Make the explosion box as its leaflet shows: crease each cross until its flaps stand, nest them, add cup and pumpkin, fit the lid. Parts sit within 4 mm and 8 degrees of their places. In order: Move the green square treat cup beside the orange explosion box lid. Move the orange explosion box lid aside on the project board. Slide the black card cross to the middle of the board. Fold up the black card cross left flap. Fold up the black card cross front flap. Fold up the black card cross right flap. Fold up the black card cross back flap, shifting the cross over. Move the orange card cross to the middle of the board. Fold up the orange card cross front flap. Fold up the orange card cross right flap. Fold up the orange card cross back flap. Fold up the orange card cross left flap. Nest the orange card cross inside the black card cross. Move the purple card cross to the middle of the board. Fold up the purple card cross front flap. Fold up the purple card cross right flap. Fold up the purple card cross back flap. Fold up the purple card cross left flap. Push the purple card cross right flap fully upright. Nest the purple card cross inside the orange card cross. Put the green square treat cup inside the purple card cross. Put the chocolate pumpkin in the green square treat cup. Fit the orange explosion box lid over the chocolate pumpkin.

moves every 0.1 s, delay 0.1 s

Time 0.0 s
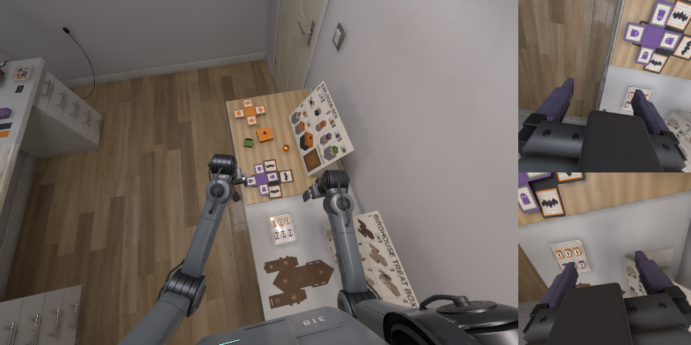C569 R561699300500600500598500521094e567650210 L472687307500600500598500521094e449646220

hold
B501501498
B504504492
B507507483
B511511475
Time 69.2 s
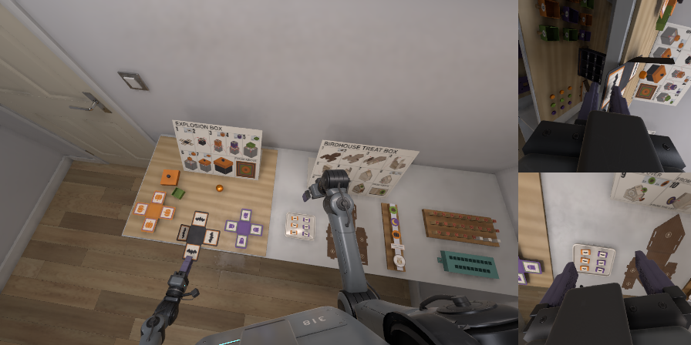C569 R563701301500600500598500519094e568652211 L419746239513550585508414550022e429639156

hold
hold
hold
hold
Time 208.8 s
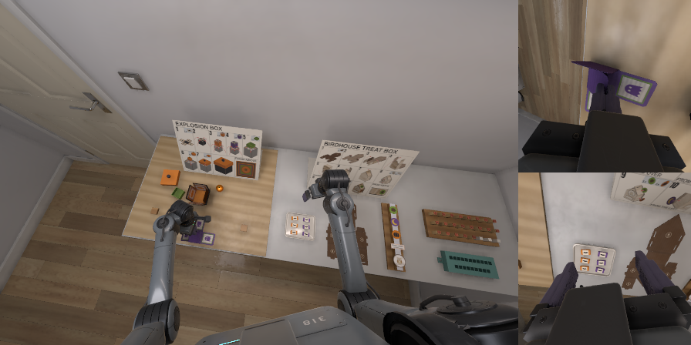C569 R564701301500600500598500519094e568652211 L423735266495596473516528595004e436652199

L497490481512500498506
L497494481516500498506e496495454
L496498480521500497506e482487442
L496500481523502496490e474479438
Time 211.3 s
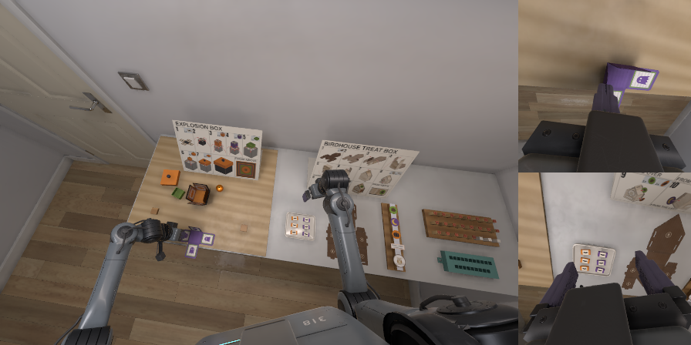C569 R564701301500600500598500519094e568652211 L413731264516599498598484485000e400638195

hold
hold
hold
hold
hold
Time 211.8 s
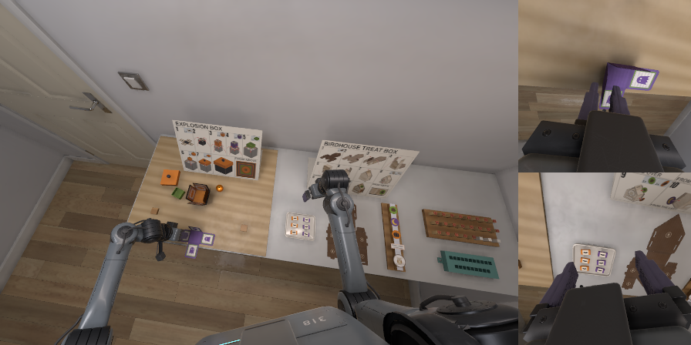C569 R564701301500600500598500519094e568652211 L413731264516599498598484485022e400638195

L500496500
L500487500
L501484496500493499500
L504489489502481497500
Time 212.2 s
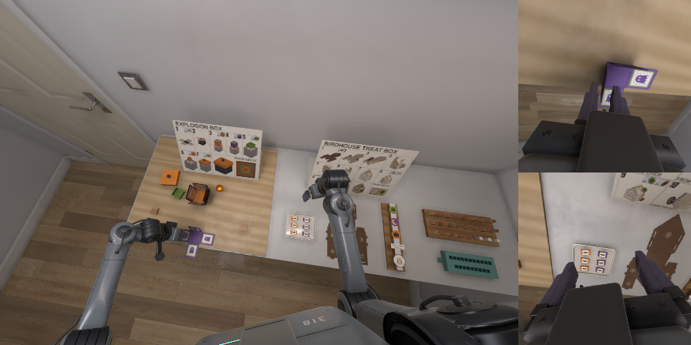C569 R564701301500600500598500519094e568652211 L413728264516599498598484485022e399638195

L506495482503471495500
L506500479504465494500
L506502481505463494500
L506503480505463494500e531500450
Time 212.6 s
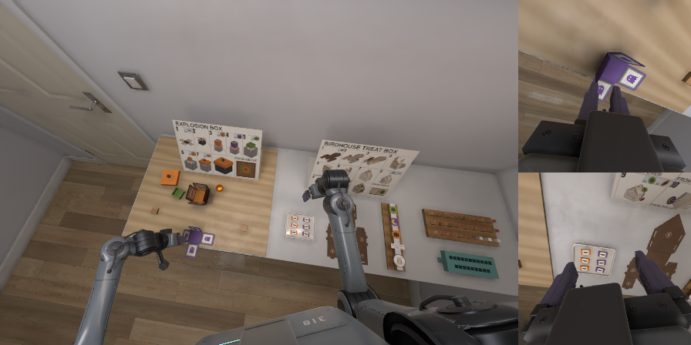C569 R563701301500600500598500519094e568652211 L415725258521597509595478523022e403638180

L506503480505463494500
L505503479505463494500
L504503479505463494500
L504503479505463494500
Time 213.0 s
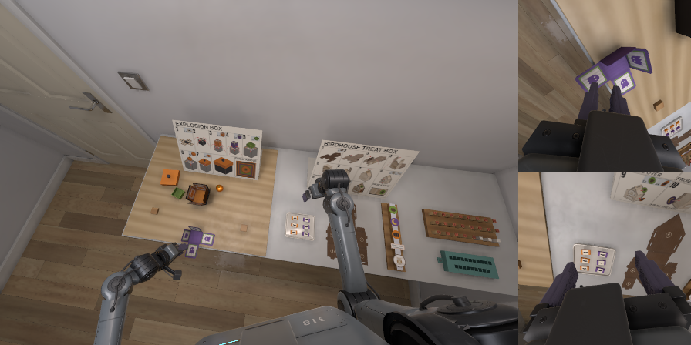C569 R563701301500600500598500519094e568652211 L417726248518594530560465572022e422636154

L504509480510466493500
L503519481518472491500
L501527484525482492500e540499493
L499531489529492494500e523509510
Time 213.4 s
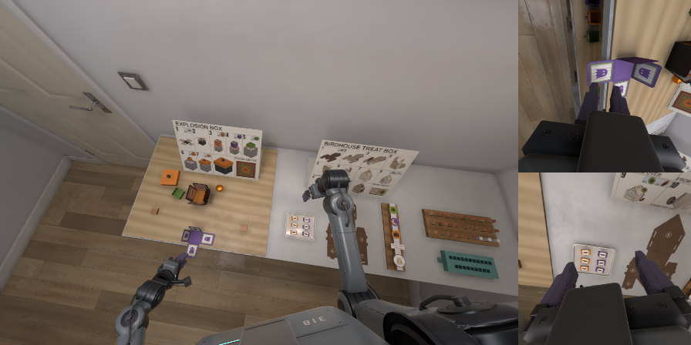C569 R564701301500600500598500519094e568652211 L418731240512586550520449584022e438634145

L501530494529497495500e498516521
L501525502525499496500e480517526
L501518508519500498500e476516530
L501510514510500499500e486511524
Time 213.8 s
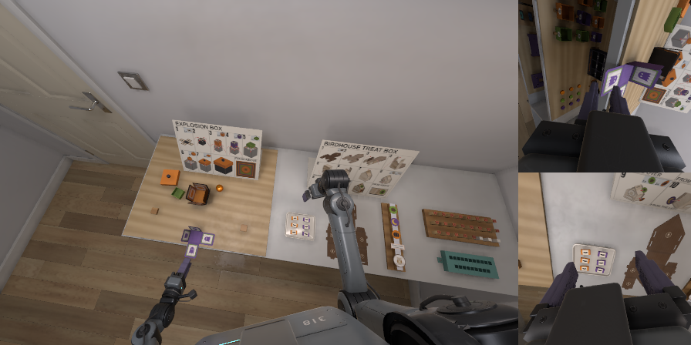C569 R563701301500600500598500519094e568652211 L418744238513555582508417555022e437641156

L502504516503500500500e496507513
L501501510
hold
hold
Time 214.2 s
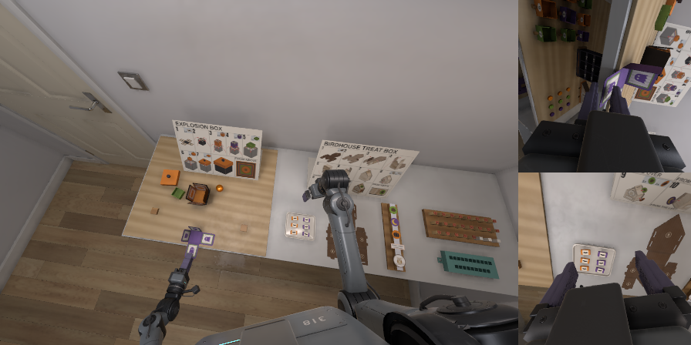C569 R564701302500600500598500519094e568652211 L419746243513550586508413549022e436643160

hold
L500500500500500499478
L500501500
L500501500
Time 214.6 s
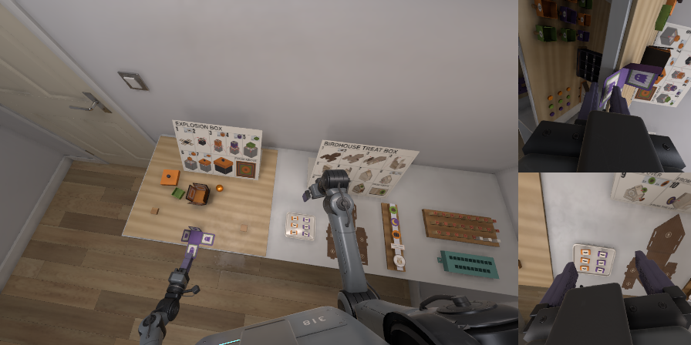C569 R564701301500600500598500519094e568652211 L419746242513550585508414550022e436643160

hold
hold
hold
hold
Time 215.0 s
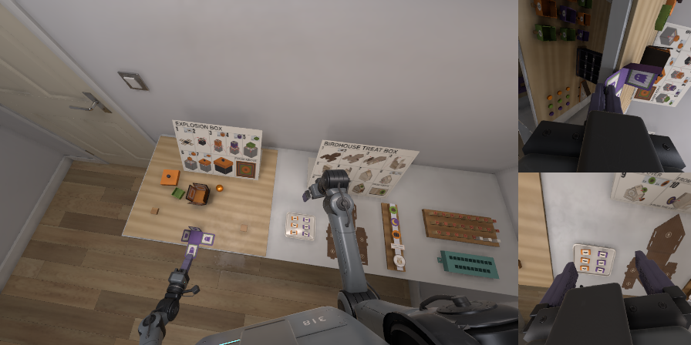C569 R563701301500600500598500519094e568652211 L419746242514549586507413549006e436643160

hold
hold
hold
L501495500495500501506
L501488501491500501500
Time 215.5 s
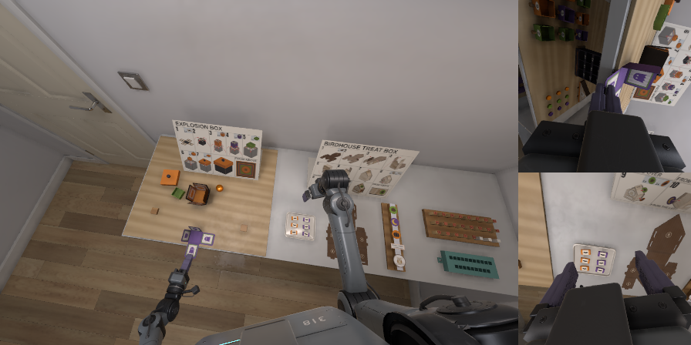C569 R563701301500600500598500519094e568652211 L419746242514549586508413549006e437642158

L501484504489500501506
L502483507488500501506
L502485508486500502506
L501487510483500503500
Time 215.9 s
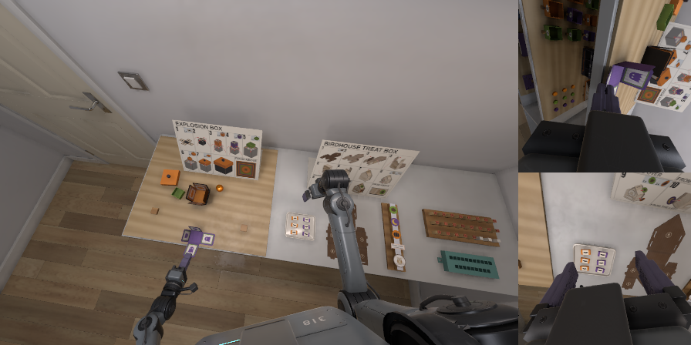C569 R564701301500600500598500519094e568652211 L420738244513563576509422562002e443638151

L501490510479500503500
L501491510476500503490
L501493511474500504500
L502495511474500504500
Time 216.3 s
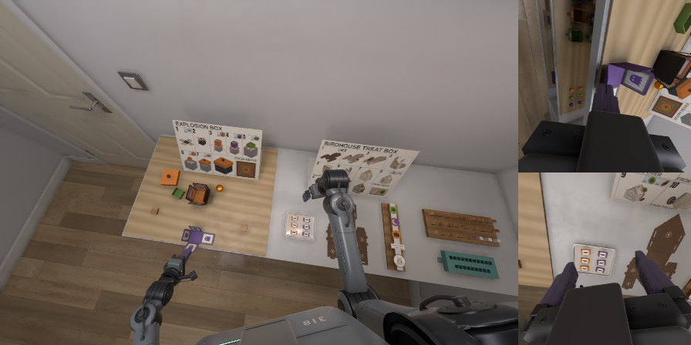C569 R564701301500600500598500519094e568652211 L420734249509585552513447584000e444640153

L502496512474500504500
L501496512474500504500
L501498512473501504500
L502500512473501504500
